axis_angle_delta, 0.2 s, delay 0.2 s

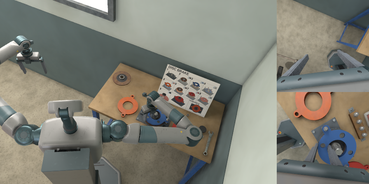R 309 -474 69, -1 0 -100, 38 -92 -1, 42. L 595 323 270, 0 0 -100, 0 -100 0, 128. Base. Camera -464 -218 1442, 59 -12 -80, -8 -99 8

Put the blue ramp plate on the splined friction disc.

right position: 0.0 0.0 -2.2; rotation: -0.76 -0.62 -0.19 0.4; gripper: 5.7
left position: 0.0 0.1 0.0; rotation: -0.99 0.17 0.01 0.1
base: 0.0 0.0 0.0
